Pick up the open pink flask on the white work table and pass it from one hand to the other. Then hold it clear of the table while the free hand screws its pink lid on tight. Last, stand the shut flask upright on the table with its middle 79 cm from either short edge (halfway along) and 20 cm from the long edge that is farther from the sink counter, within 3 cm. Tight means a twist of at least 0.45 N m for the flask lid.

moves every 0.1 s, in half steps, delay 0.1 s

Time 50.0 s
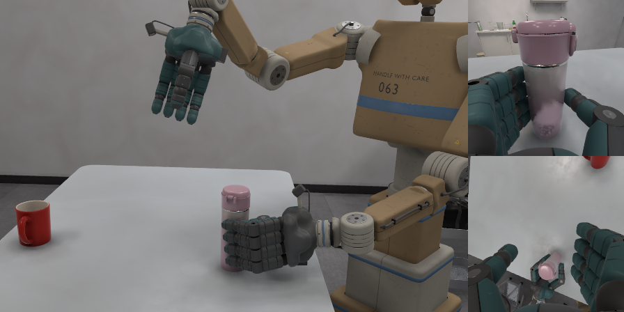C515 R470547526477591465486533593098t500436680i543561684m514561684r486561684l457561684e527531607 L507619513403513518518502598055t500542680i543461683m514461683r486461683l457461683e638588547

hold
hold
hold
hold
hold
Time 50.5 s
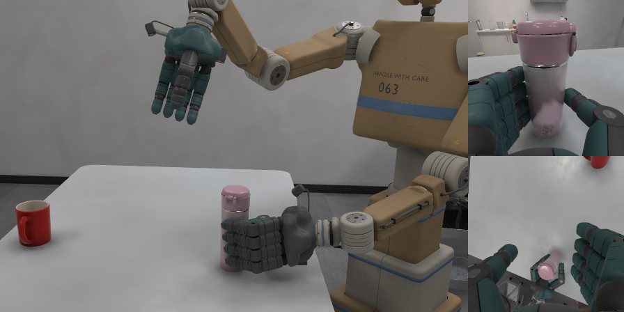C515 R470548526477591465486533593098t500436680i543561684m514561684r486561684l457561684e527531607 L507619513403514518518502598055t500542680i543461683m514461683r486461683l457461683e638588547

Lt500482497m500509499r500509499l500509499
Lt500492499i500505499m500504500r500504500l500504500
Lt500501500i500499500m500499500r500499500l500499500
Li500499500m500499500r500499500l500499500
Lt500501500i500498500m500498500r500498500l500498500
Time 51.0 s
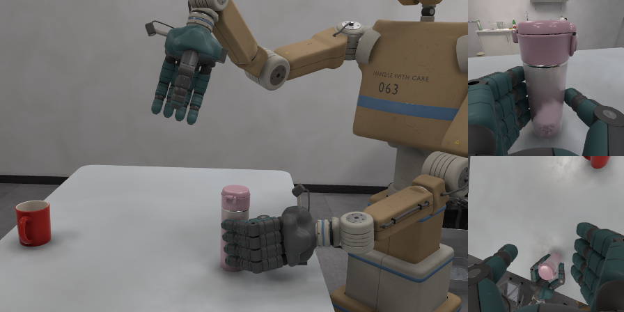C515 R470548526477591465486533593098t500436680i543561684m514561684r486561684l457561684e527531607 L507619513403514518518502598058t500544680i543460684m514460684r486460684l457460684e638588547

Lt500502500i500498500m500498500r500498500l500498500
Lt500504500i500496500m500496500r500496500l500496500
Lt500511500i500491500m500490500r500490500l500491500
L506494502t500512500i500489500m500489500r500488500l500489500
Lr500491500
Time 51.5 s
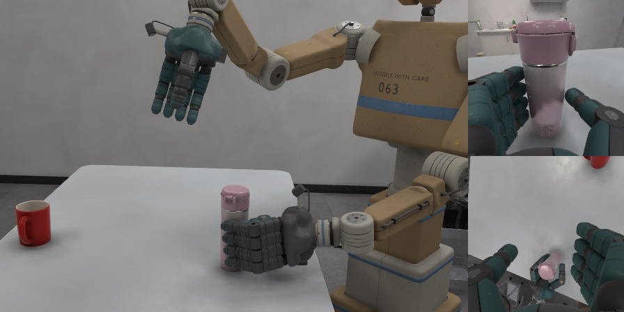C515 R470548526477591465486533593098t500436680i543561684m514561684r486561684l457561684e527531607 L507619513403513518518502598071t500549680i543453684m514453684r486453684l457453684e638588547

hold
Lr500498500
hold
L517492500
L538490498
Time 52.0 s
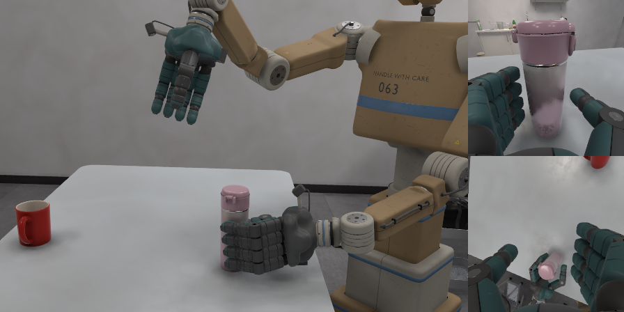C515 R470548526477591465486533593098t500436680i543561684m514561684r486561684l457561684e527531607 L507619513403513518518502598084t500556680i543447683m514447683r486447683l457447683e638588547

L561480492
L577466490
L575460491
L559460491
L541464495
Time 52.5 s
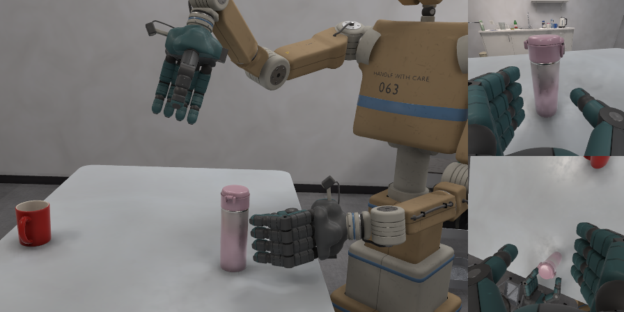C515 R471547526477591465486533593098t500436680i543561684m514561684r486561684l457561684e527531607 L524612510403514517518502598084t500557680i543447683m514447683r486447683l457447683e652595551

L529474497
L517484500
hold
hold
L502496501
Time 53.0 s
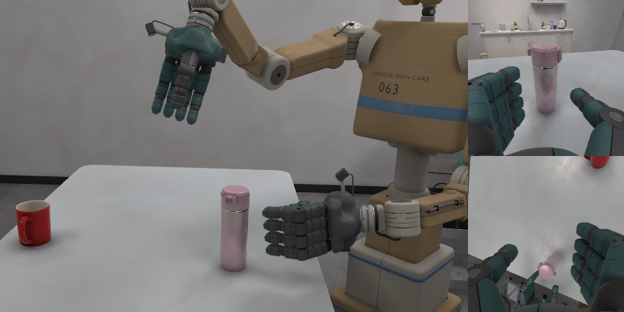C515 R470548526477591465486533593098t500436680i543561684m514561684r486561684l457561684e527531606 L529608509403514518518502598084t500557680i543447683m514447683r486447683l457447683e658597551

hold
hold
hold
hold
hold
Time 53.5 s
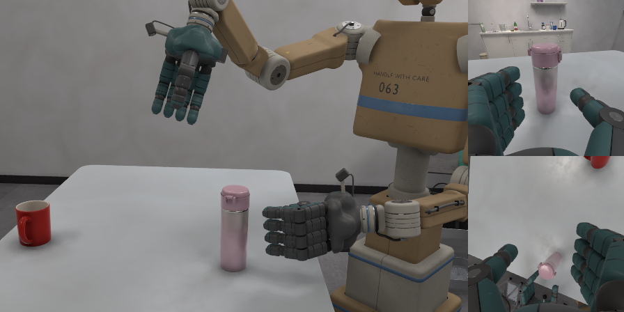C515 R470548526477591465486533593098t500436680i543561684m514561684r486561684l457561684e527531606 L529608509403514518518502598084t500557680i543447683m514447683r486447683l457447683e658597551

hold
hold
hold
hold
hold
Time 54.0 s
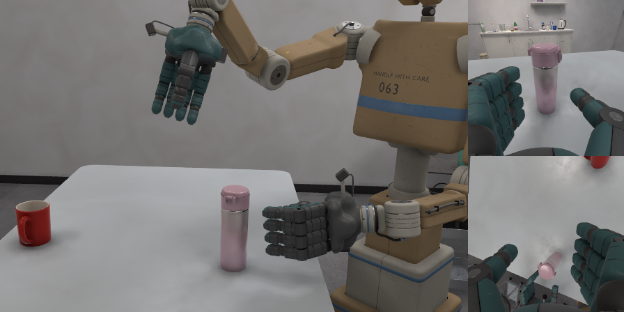C515 R470548526477591465486533593098t500436680i543561684m514561684r486561684l457561684e527531606 L529608509403514518518502598084t500557680i543447683m514447683r486447683l457447683e658597551

hold
hold
hold
hold
hold
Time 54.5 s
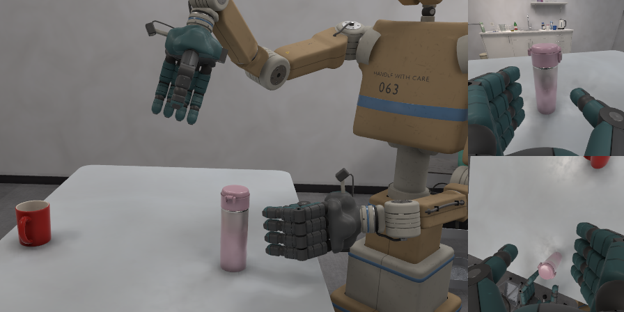C515 R470548526477591465486533593098t500436680i543561684m514561684r486561684l457561684e527531606 L529608509403514518518502598084t500557680i543447683m514447683r486447683l457447683e658597551

done
